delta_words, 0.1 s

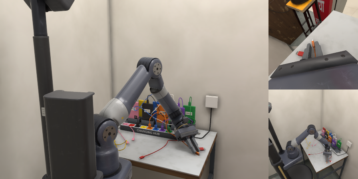R 299 571 1127, 37 64 -67, -88 0 -48, 16. Base. Camera 590, 0 22 97, 100 1 0

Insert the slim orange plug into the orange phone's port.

R right 2 down 4 near 3 B500500500
